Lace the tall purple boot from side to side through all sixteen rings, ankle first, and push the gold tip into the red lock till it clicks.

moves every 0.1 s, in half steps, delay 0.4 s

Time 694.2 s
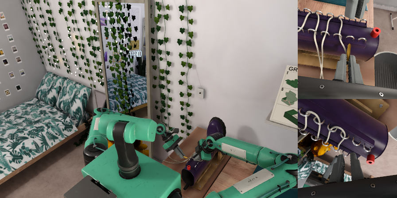C531 R542745485460585534511542410013e611672390 L529753497558568454436502423006e407696535

R500498497545406463500e503518497 L517494483
R497498497543406464500 L513496487
R497498497543406464500 L508496489
R499500499545408463500
R499498499543412464500e500512500
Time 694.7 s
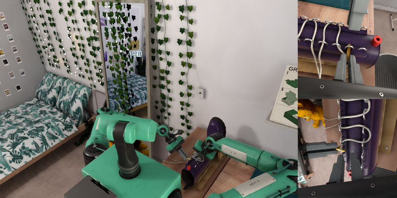C531 R542745485460585535584549475013e612678389 L533753493558568454436502423006e413695535

R494506500531434474500 Le504492501
R493510504518460484500
R492514506514472489500 L501498499
R490518504513474490500
R492518506511476491500
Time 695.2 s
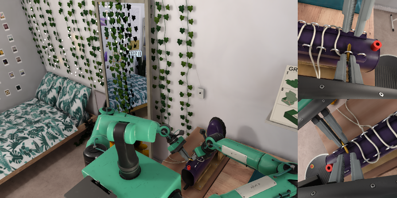C531 R542745485460585535581515557013e612681389 L535753492558568454436502423006e414695536

R490518507508480491500
R492514506506490494500
R493510502
R496506499
R499500499500500500500
